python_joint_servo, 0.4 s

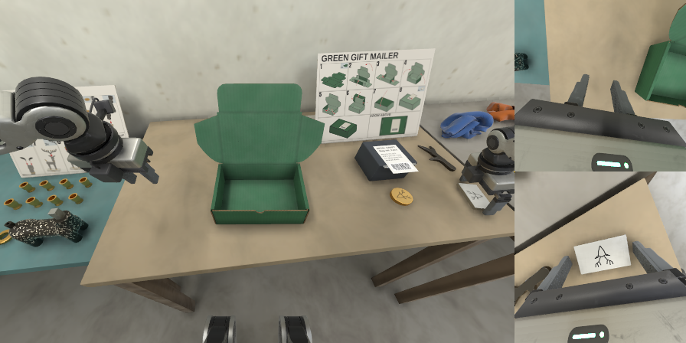R joints 66 60 -84 44 70 -69 89, 445 -647 16, -5 -37 -93, -99 15 0, 110. L joints 86 70 -89 128 74 -81 60, 392 257 152, 26 0 -97, -1 -100 0, 40. Torso joints 396. Base. Head 0 49. Camera 118 0 487, 66 0 -75, 0 -100 0
right.servo_j([1.146, 1.047, -1.468, 0.763, 1.215, -1.203, 1.556])
right.gripper.move(0.110)
left.servo_j([1.503, 1.214, -1.557, 2.241, 1.295, -1.409, 1.042])
left.gripper.move(0.040)
torso.move(0.396)
base.move(0.000, 0.000, 0.000)
head.move(0.000, 0.851)

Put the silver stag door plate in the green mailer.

right.servo_j([1.146, 1.047, -1.467, 0.764, 1.214, -1.204, 1.556])
right.gripper.move(0.079)
